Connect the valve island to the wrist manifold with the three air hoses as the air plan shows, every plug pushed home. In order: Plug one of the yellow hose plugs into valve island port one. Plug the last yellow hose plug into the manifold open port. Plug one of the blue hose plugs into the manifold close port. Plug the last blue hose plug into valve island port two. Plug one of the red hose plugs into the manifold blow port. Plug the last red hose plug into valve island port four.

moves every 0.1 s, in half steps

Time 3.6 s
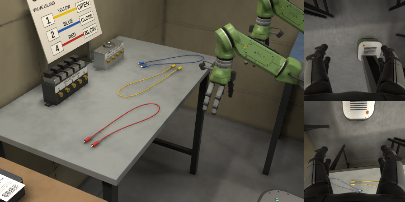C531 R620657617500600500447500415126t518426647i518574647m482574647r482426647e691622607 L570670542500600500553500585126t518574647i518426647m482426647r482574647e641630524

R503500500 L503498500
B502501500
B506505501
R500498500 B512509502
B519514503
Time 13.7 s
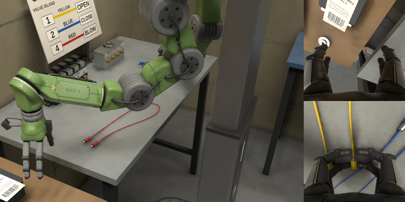C531 R527706680500600501417500556008t518489630i518513630m482513630r482483630e549647606 L425678463500600500496500600126t518574647i518426647m482426647r482574647e496632488

Rt500503501i500496501m500495501
Ri500496501m500496501
Rt500502501i500496501m500501501
Rt500503500i500495500
Ri500495500m500502500
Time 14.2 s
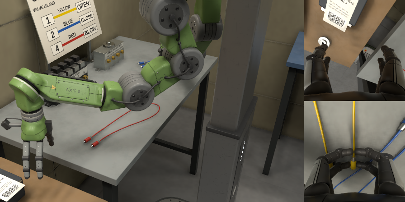C531 R527706680500600501417500556000t518492630i518508630m482511631r482483630e549647606 L425678463500600500496500600126t518574647i518426647m482426647r482574647e496632488

Rt500503500i500495500
Rt500499500i500495500
Rt500503497i500493496m500493496r500507497
Rt500508494i500486490m500485491r500515492
Rt500513491i500481486m500480487r500520488
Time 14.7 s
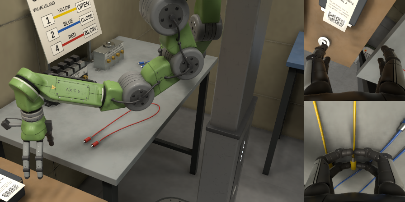C531 R527706680500600500417500556000t518492629i518506629m482509629r482485629e549647607 L425678463500600500496500600126t518574647i518426647m482426647r482574647e496632488

hold
Rt500512493i500482488m500483489r500518490
Rt500511493
hold
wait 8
R503486497
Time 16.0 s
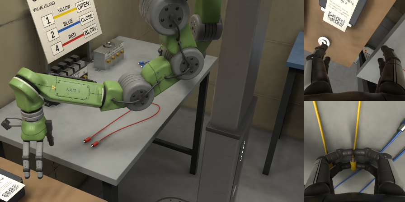C531 R527706680500600500417500556000t518493629i518506629m482509628r482485629e549647606 L425678463500600500496500600126t518574647i518426647m482426647r482574647e496632488

R501466496
R494448486500494500500t500511493
R482446470500488500500
R462462444500478500500
R446480420499468499500m500482489
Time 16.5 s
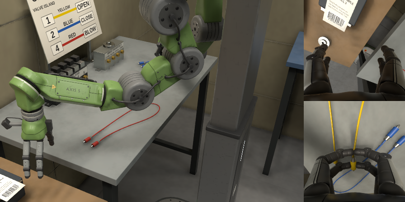C531 R523695674500600501412500548000t518493629i518506629m482509628r482485629e549646602 L425678463500600500496500600126t518574647i518426647m482426647r482574647e496632488

R437488406497460500500
R434488401499458501500
R432490402499458501500
R432490402497458500500e514492464
R432490402497458500500e514492473
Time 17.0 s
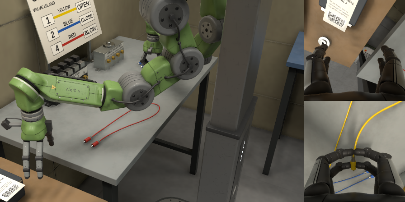C531 R505692648501600501401501513000t518493629i518506629m482509629r482485629e552645589 L425678463500600500496500600126t518574647i518426647m482426647r482574647e496632488

R432490402499458501500e512494481
R434492404499458501500e508498488
R434492404499460501500e500496497 Le499508499
R432494405499458501500
R432498405497458500500
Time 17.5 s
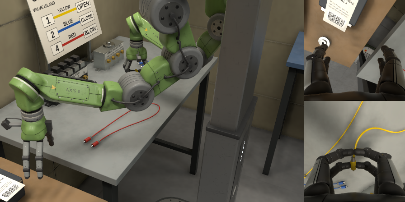C531 R487690622501600501403501474000t518493629i518506629m482509629r482485629e553644586 L425678463500600500496500600126t518574647i518426647m482426647r482574647e495632488

R432498405496458502500
R431498404497458503500t500511493
R431500407497458503500
R432500405497458500500
R431500407499458501500
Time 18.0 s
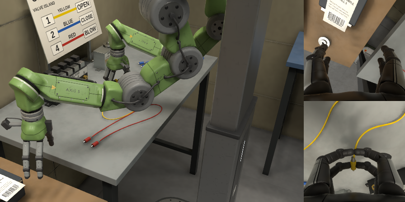C531 R469690597501600501420501440000t518493629i518506629m482509629r482485629e543644587 L425678463500600500496500600126t518574647i518426647m482426647r482574647e496632488

R431500407499458501500
R430500408497458503500
R428498410497458503500t500511493
R428502415499460501500
R429506429499464501500
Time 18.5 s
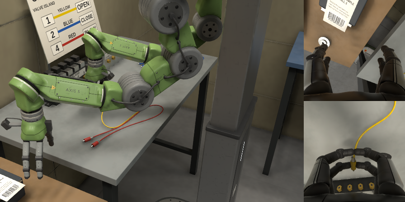C531 R450691573501600501448502415000t518493629i518505629m482509629r482485629e525641581 L425678463500600500496500600126t518574647i518426647m482426647r482574647e496632488

R428514461496476502500
R430520493497486503500
R445520512
R464516516
R482508511
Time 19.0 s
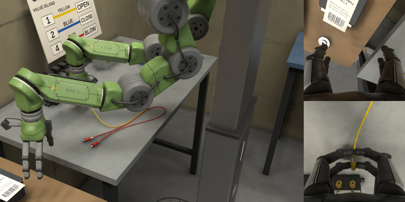C531 R434696570501600501459501409000t518493629i518505629m482509629r482485629e510636579 L425679463500600500496500600126t518574647i518426647m482426647r482574647e496632488

R493502505499500501500
hold
hold
hold
hold
hold
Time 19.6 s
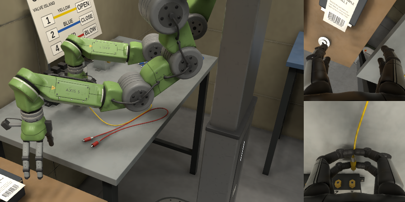C531 R432696570500600500459500409000t518493629i518505629m482509629r482485629e509636579 L425678463500600500496500600126t518574647i518426647m482426647r482574647e496632488

R504498504
hold
hold
hold
R489500509
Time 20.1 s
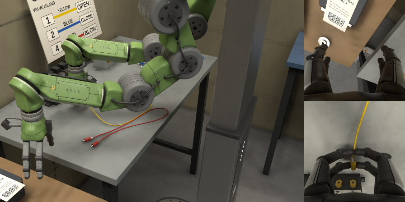C531 R433696570500600500459500409000t518493629i518505629m482509629r482485629e509636580 L425678463500600500496500600126t518574647i518426647m482426647r482574647e496632488

R477500517
R470498521
R468498523
R471498520
R477498517
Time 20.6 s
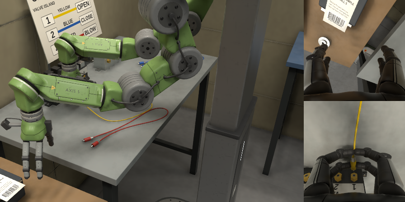C531 R424696575501600500459500409000t518493629i518505629m482509629r482485629e501631581 L425679463500600500496500600126t518574647i518426647m482426647r482574647e496632488

R479496514
R484496512
R482496511
R481496512
R475494515r500518490
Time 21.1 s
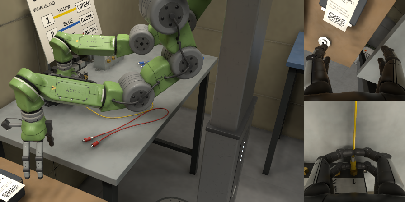C531 R420696577501600500459500409000t518493629i518505629m482509629r482486629e496627582 L425678462500600500496500600126t518574647i518426647m482426647r482574647e496632488

R472494518
R474494517
R482494513
R491494510
R497496506
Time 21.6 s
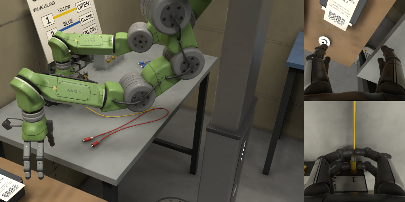C531 R419696578500600500459500409000t518493629i518506629m482509629r482486629e494626582 L426678462500600500496500600126t518574647i518426647m482426647r482574647e496632488

R504496504
R510496501
R510496501
hold
hold
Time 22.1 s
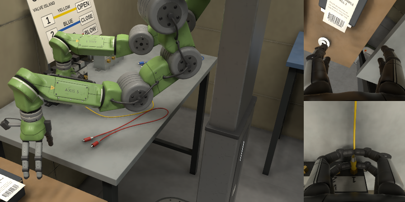C531 R419696578500600500459500409000t518493629i518506629m482509629r482486629e497628582 L424679463500600500496500600126t518574647i518426647m482426647r482574647e496632489

R503498503t500509494i500484489m500484490r500516491
R502498504t500501498i500495496m500494496r500508496
R502498504t500491501i500509500m500505500r500499500
R503496503t500488501i500513501m500509501r500495501
R506480500t500488502i500515502m500509502r500494502
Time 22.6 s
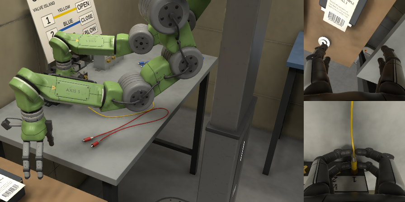C531 R419696578500600500459500409009t518486630i518511629m482514630r482484629e496627582 L425678463500600500496500600126t518574647i518426647m482426647r482574647e496632488

R515464495t500494501i500509501m500507501
R539462484i500503501m500503501r500498501
R563468476500502500500i500501500m500501500
R590478482500508500500t500498500i500502500m500502500r500498500
R608490498501516499500
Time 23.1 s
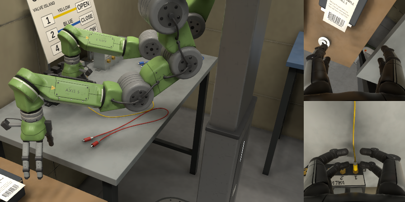C531 R431688574499600500457499410024t518480631i518520631m482520631r482480631e509634581 L425679462500600500496500600126t518574647i518426647m482426647r482574647e496632488

R607500531500528497500
R597504560500538497500
R592506577500542497500e582518523 Le499502499
R590506580500544497500
R590504580500544497500
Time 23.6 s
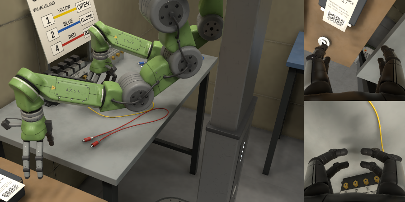C531 R457688589499600500430499429028t518478631i518522631m482522631r482478631e533642586 L425678463500600500496500600126t518574647i518426647m482426647r482574647e495632488

R590506580500544497500
R590506580501544499500
R591504581501544499500
R590504583501544499500
R587506583501544499500
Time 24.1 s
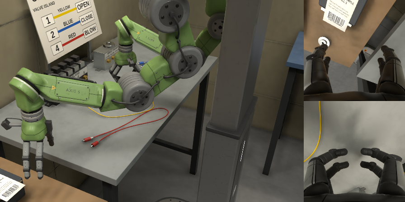C531 R480689611499600499408499462028t518478631i518522631m482522631r482478631e551645586 L425678463500600500496500600126t518574647i518426647m482426647r482574647e495632488

R587506583500544497500
R588504584501544496500
R588504584503544497500
R587506583501544499500
R590506583501544499500
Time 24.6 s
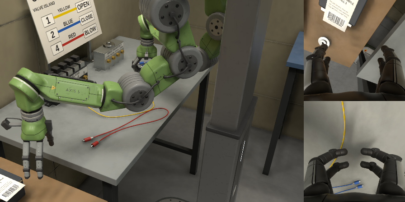C531 R502691633499600499400499501028t518478631i518522631m482522631r482478631e558645583 L425678463500600500496500600126t518574647i518426647m482426647r482574647e495632488

R590504585503544497500
R589504587503544497500
R589504587501544499500
R589504587501542499500
R587504586501542499500
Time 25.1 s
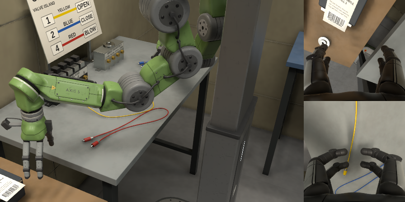C531 R523692654499600499407499537028t518478631i518522631m482522631r482478631e554645587 L425678463500600500496500600126t518574647i518426647m482426647r482574647e495632488

R581504580503540497500
R571506568503534497500
R547514543501522499500
R525524520501512499500
R510518507
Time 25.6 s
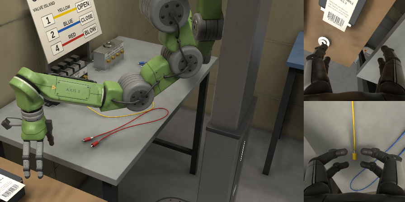C531 R539695671500600499422500562028t518478631i518522631m482522631r482478631e553646596 L425678463500600500496500600126t518574647i518426647m482426647r482574647e495632488

R504508501
hold
hold
R501498501500500500500
hold
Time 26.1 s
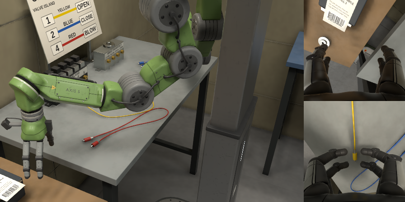C531 R540696671500600500422500562028t518478631i518522631m482522631r482478631e553647596 L425678463500600500496500600126t518574647i518426647m482426647r482574647e495632488

hold
hold
hold
R503498497
R501498496
hold
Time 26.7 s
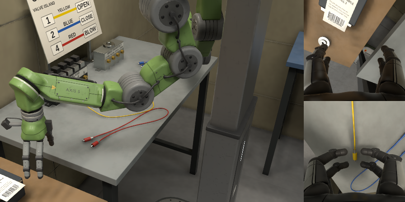C531 R540696671500600500422500562028t518478631i518522631m482522631r482478631e553647596 L425678463500600500496500600126t518574647i518426647m482426647r482574647e495632488

R501500499
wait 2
R501516499
R500530497500502500500
R500536497
R499532499t500504500i500497500m500497500r500503500
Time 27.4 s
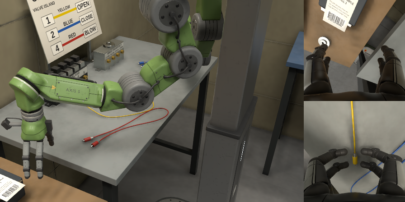C531 R539701671500600500422500563028t518478631i518522631m482522631r482478631e553648596 L425678463500600500496500600126t518574647i518426647m482426647r482574647e495632488

R501528499t500506500i500495500m500495500r500505500
R501520499i500495500m500495500r500505500
R501510499t500503500i500495500m500495500r500505500
Rt500502500i500495500m500495500r500505500
Rt500502500i500495500m500495500r500505500
